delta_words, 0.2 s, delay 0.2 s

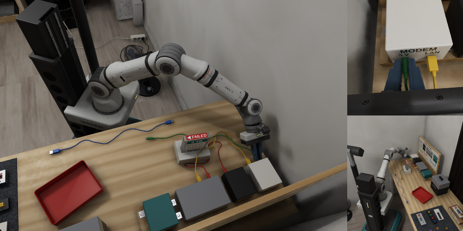R 437 886 387, 27 68 -68, -93 2 -36, 10. Base. Camera 940, 7 84 54, 100 -9 0

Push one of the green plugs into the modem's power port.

R away 1 tipleft 1 open 13
